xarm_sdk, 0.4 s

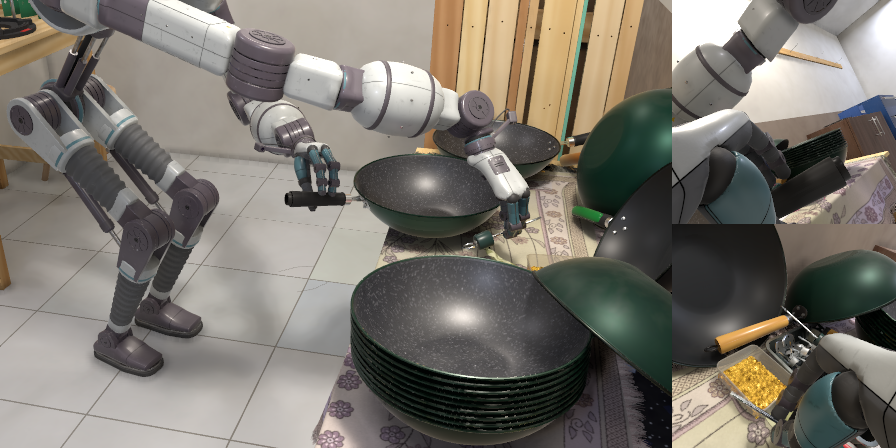R 1036 -22 649, 15 16 -98, 67 -74 -2, 0, tips 21 48 153, 29 67 154, 5 68 155. L 619 -94 663, 47 -63 -62, -58 31 -76, 53, tips 21 -21 153, 30 -94 155, 6 -95 154. Base. Camera 1251 -1411 1347, -36 81 -46, 91 42 2
right.set_servo_cartesian([1036.4, -21.9, 648.6, -178.8, -12.6, 41.6])
right.set_gripper_position(0)
right.move_thumb(21.2, 47.6, 153.4)
right.move_index(29.4, 67.1, 154.5)
right.move_middle(5.5, 68.3, 154.7)
left.set_servo_cartesian([619.4, -93.8, 662.8, -129.4, -12.3, -133.0])
left.set_gripper_position(377)
left.move_thumb(21.4, -21.3, 153.1)
left.move_index(29.5, -94.0, 154.7)
left.move_middle(6.2, -94.9, 154.3)
base.move(0.0, 0.0, 0.0)

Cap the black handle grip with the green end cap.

right.set_servo_cartesian([1036.8, -22.6, 685.4, -178.8, -12.4, 41.6])
right.move_thumb(23.2, 62.3, 148.6)
right.move_index(29.1, 57.3, 150.7)
right.move_middle(6.1, 63.4, 152.3)
left.set_servo_cartesian([619.5, -93.7, 662.1, -129.4, -12.3, -132.9])
left.move_thumb(21.5, -21.2, 153.1)
left.move_index(29.5, -93.9, 154.7)
left.move_middle(6.1, -95.0, 154.4)
base.move(0.0, -0.1, 0.0)
